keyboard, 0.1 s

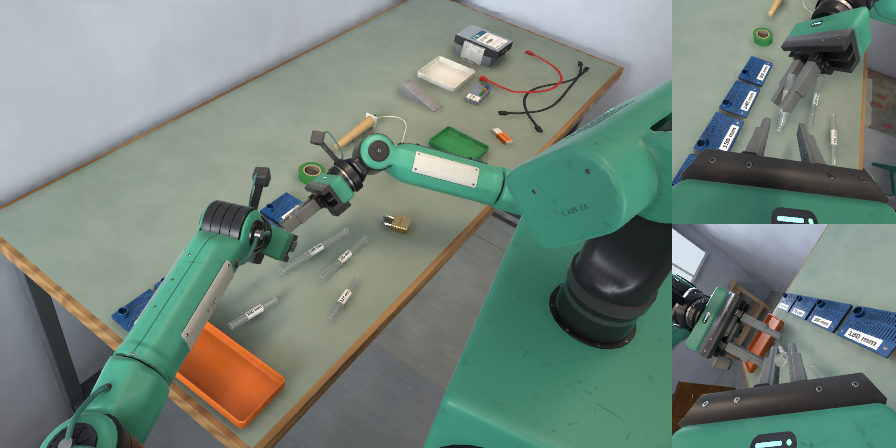R -8 787 830, -72 41 -56, -26 59 77, 13. L -24 789 788, 32 72 62, 89 0 -45, 40. Camera 900, 7 68 73, 100 -10 0

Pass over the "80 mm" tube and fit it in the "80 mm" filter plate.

R> a16 f2 s7 i3 q4 l1 x13 L> a8 s15 k3 e2 j2
